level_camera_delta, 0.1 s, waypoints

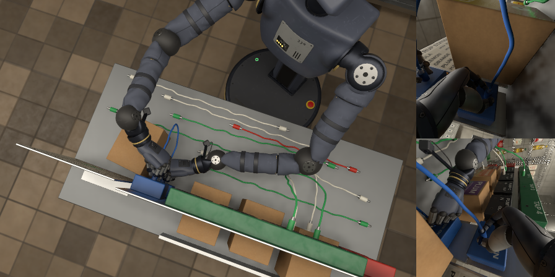R -190 1097 64, -22 69 -69, 95 0 -31, 8, tips 18 30 125, 16 61 125, 7 45 63, -10 43 56, -22 42 51. L -190 1274 60, -58 61 -54, 81 50 -31, 7, tips 18 -32 124, 17 -63 125, 7 -46 63, -10 -43 56, -22 -42 51. Base. Camera 1345, -2 99 16, 100 2 0

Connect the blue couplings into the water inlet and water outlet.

R500501500500499500505t500498499i500504500m500500500r500500500l501499501 L500501498500501500503t500502500i500499500m500500500r500500500l501501501 B500500500
